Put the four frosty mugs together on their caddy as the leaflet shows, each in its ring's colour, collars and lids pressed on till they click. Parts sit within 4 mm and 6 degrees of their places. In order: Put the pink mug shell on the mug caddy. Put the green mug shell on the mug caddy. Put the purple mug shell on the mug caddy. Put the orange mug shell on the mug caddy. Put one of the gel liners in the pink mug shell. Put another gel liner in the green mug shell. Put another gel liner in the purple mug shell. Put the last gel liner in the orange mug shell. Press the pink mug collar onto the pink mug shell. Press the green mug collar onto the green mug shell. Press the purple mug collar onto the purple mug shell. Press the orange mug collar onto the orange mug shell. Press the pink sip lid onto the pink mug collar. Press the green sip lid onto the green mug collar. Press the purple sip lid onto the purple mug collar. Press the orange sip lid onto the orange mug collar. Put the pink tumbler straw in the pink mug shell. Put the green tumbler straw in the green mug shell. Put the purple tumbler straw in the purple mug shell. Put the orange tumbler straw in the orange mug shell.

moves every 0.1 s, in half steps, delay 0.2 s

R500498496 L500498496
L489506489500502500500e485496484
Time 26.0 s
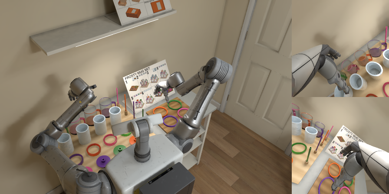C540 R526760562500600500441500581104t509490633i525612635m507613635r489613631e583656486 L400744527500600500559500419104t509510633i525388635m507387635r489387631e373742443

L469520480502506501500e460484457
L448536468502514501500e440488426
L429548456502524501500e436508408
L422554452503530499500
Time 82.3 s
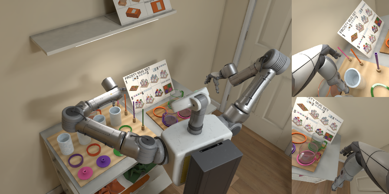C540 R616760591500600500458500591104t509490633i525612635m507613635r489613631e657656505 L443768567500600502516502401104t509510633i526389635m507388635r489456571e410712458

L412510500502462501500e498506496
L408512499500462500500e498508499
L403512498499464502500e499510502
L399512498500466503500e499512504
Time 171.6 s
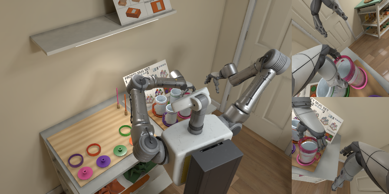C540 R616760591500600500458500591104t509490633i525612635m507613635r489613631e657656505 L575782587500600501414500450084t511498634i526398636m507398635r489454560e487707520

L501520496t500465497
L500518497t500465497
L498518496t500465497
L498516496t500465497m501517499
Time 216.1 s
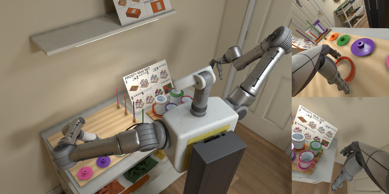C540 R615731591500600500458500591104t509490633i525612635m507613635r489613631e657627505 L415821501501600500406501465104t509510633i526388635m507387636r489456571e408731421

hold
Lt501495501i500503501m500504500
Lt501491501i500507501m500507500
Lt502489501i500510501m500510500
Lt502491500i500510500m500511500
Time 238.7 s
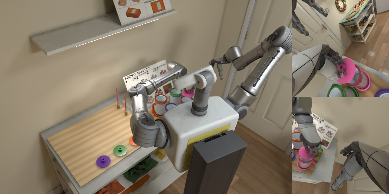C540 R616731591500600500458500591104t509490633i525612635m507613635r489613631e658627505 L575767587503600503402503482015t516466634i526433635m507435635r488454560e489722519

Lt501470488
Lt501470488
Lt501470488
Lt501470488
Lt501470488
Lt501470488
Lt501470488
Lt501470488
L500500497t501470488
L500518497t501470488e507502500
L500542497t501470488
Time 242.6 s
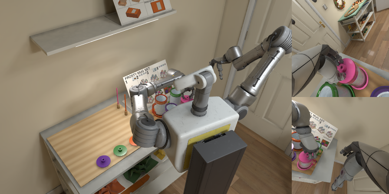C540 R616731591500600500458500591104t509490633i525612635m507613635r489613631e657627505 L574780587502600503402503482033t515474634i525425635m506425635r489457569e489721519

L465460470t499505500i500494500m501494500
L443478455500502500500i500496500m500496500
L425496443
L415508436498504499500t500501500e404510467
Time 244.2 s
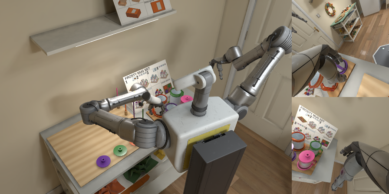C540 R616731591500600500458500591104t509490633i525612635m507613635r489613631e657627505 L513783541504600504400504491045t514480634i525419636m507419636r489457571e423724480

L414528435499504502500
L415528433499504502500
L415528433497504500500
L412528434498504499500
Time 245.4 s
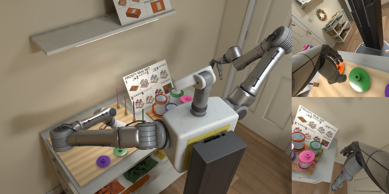C540 R615731591500600500458500591104t509490633i525612635m507613635r489613631e657627505 L461800502504600503400504499045t514480634i525419636m507419636r489457571e404715431

L488504489
hold
L500498497
hold
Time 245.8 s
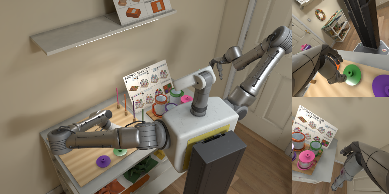C540 R615731591500600500458500591104t509490633i525612635m507613635r489613631e657627505 L458801500503600502400503499045t514480634i525419636m507419636r489457571e404714428

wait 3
L503500500
L504500501
hold
hold
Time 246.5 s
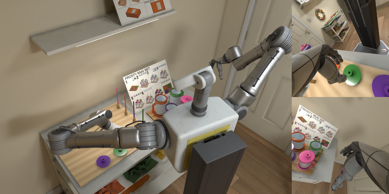C540 R615731591500600500458500591104t509490633i525612635m507613635r489613631e657627505 L458801500503600502400503499045t514480634i525419636m507419636r489457571e404714429

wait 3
L501520498
L501544498
L500556497
L500554497
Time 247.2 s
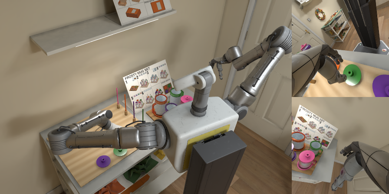C540 R615731591500600500458500591104t509490633i525612635m507613635r489613631e657627505 L458803500503600502400503499045t514480634i525419636m507419636r489457571e404715429

L501544498
L502532497
L501524498e503512510
L501522498e503510510
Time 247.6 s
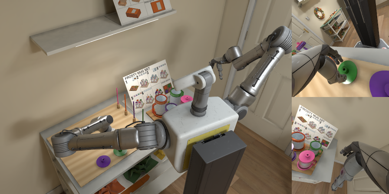C540 R615731591500600500458500591104t509490633i525612635m507613635r489613631e657627505 L458815500503600502400503499045t514480634i525419636m507419636r489457571e406724431

L501512498
hold
hold
hold
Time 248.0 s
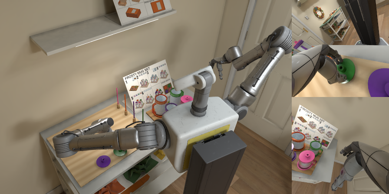C540 R615731591500600500458500591104t509490633i525612635m507613635r489613631e657627505 L458819500503600502400503499045t514480634i525419636m507419636r489457571e406725432

Lt501496500i500504500m500504500
Lt501492500i500507500m500507500
Lt502489500i500510500m500510500
Lt502489500i500511500m500511500
Lt502489500i500511500m500511500
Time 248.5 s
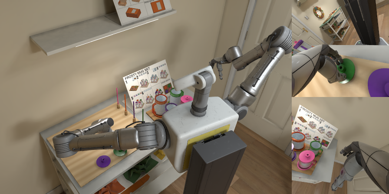C540 R615731591500600500458500591104t509490633i525612635m507613635r489613631e657627505 L458819500503600502400503499035t514475634i525424636m507424636r489457571e406725432

Lt500497499i500503499m500502499
Lt501487496i499506498m500506497r500500498
Lt502475490i498510496m499511494r500500497
Lt503470487i498514495m499515493r500500497
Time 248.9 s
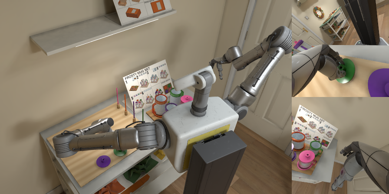C540 R615731591500600500458500591104t509490633i525612635m507613635r489613631e657627505 L458819500503600502400503499019t516467634i526432635m507431635r489457571e406725432

Lt502475490i498512495m499513494r500500497
Lt501481493i498511496m500512495r500500497
Lt501481494i498511497r500500497
Lt501481493r500500497
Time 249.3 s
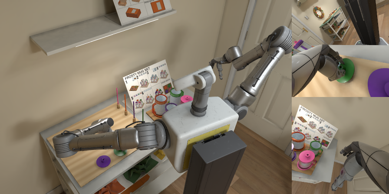C540 R615731591500600500458500591104t509490633i525612635m507613635r489613631e657627505 L458819500503600502400503499016t516465633i525433635m506432635r489457567e406725432

Lt501480493i499510497r500499497
Lt501480493r500499497
L502486501t501480494r500499497
L503462502t501480494r500499498
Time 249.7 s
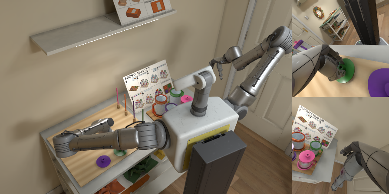C540 R615731591500600500458500591104t509490633i525612635m507613635r489613631e657627505 L458819500503600502400503499017t516465633i526433635m507432635r489456563e406725432

L514438512t501480493
L525420527500496500500t501479493r500498499
L539414542501492498500t501479493
L548416550501490498500t501479493e500474542
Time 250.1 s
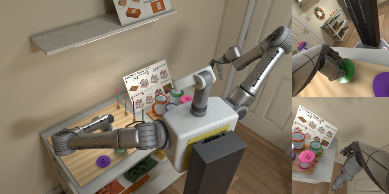C540 R615731591500600500458500591104t509490633i525612635m507613635r489613631e657627505 L461807503503600503400503498017t516466634i526434635m507432635r489454561e405720432

L553420557498488499500t501479493
L555422558498488499500t501479493
L555422558501488498500t501479493m499511496
L553422557501486498500t501479493
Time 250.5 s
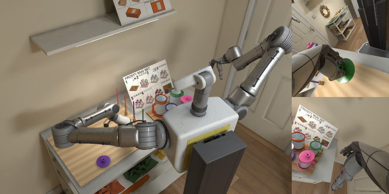C540 R615731591500600500458500591104t509490633i525612635m507613635r489613631e657627505 L470792513503600502400503491017t516466634i526434635m507432635r489453560e405715439

L553420557500486500500t501479493
L555420558500486500500t501479492
L558428560501486498500t501479492e517476566
L562438565503484500500t501478492i498510497m499512495
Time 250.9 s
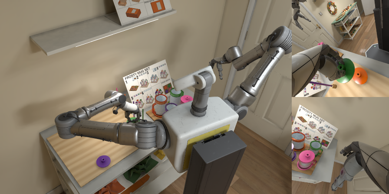C540 R615731591500600500458500591104t509490633i525612635m507613635r489613631e657627505 L483774528503600502402503480016t516466634i526434635m507432635r489453560e408710453

L566454570503484500500t501478492
L569476575501484498500t502475491i498512496m500514494
L574490579501484498500t502472489i497513495m500515493
L574496579503484500500t502471488i497514495m500516493
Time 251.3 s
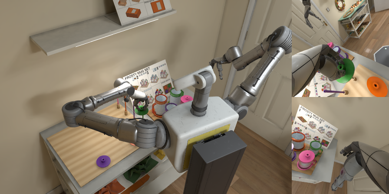C540 R616731591500600500458500591104t509490633i525612635m507613635r489613631e658627505 L497764543503600503405503469016t516465634i526434635m506432635r489453560e414708470

L573500580503484500500t502471488
L574502579503484500500t502471488e565514582
L574502579503484500500t502471488e570506581
L573504580503484500500t502471488
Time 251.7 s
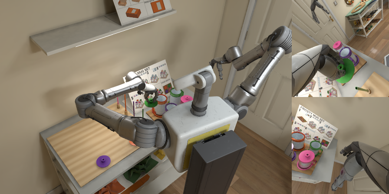C540 R616731591500600500458500591104t509490633i525612635m507613635r489613631e658627505 L513764561502600502409503458016t516465634i525434635m507432635r489453560e426711488

L573504580503486500500t502471488
L573504580504486501500t502471488
L571504579504486501500t502471488
L571504579504486501500t502471488
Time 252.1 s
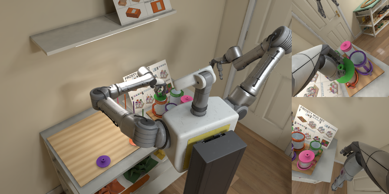C540 R616731591500600500458500591104t509490633i525612635m507613635r489613631e657627505 L527765576502600502413503450016t516465634i525434635m507432635r489453560e438712500

L573504580503486500500t502471488
L573502580503486500500t502471488
L570502578503488500500t502471488
L568502574504490501500t502471488e618492541
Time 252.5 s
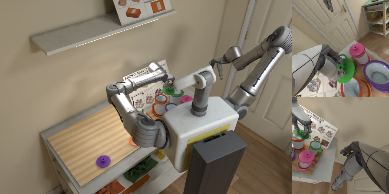C540 R616731591500600500458500591104t509490633i525612635m507613635r489613631e657627505 L544766596502600502420503440016t516465634i525434635m507432635r489453560e464713515

L557504562504492501500t502471488
L539502545t502471488
L520500527504496501500t502471488
L508500513t502471488
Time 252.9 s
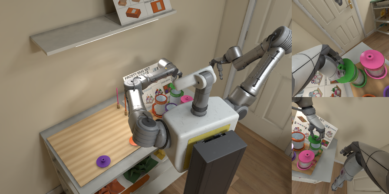C540 R616731591500600500458500591104t509490633i525612635m507613635r489613631e657627505 L557766610501600503423503436016t516465634i525434635m507432635r489453560e485712521

Lt501474490i498512496m499514494
L498498499t500480493i499509497m499512495
Lt500480493
L501498496t500480493
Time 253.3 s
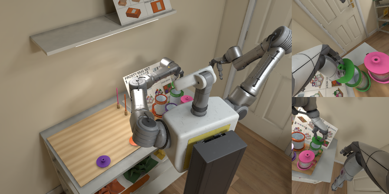C540 R616731591500600500458500591104t509490633i525612635m507613635r489613631e657627505 L558767612501600504424503435016t516465634i525434635m507432635r489453560e488712521

Lt500480493i498508497
Lt500480493
L498498496t500480493
Lt500480493
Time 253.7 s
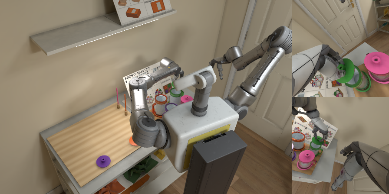C540 R616731591500600500458500591104t509490633i525612635m507613635r489613631e657627505 L559767612501600504424504435016t516465634i525434635m507432635r489453560e489712521

Lt500480493
Lt500480493
Lt500480493
Lt500480493
Lt500480493
Lt500480493
L497496493t500480493
Lt499480493
L496496495t499480493
Lt499480493
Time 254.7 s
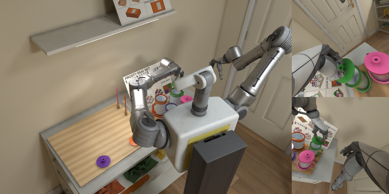C540 R616731591500600500458500591104t509490633i525612635m507613635r489613631e657627505 L559767612501600504424504435016t516465634i525434635m507432635r489453560e488712521

Lt499480493
L499500494t499480493
L497520493499500502500t499480493
L496544492t499480493
L497552493499500502500t499480493
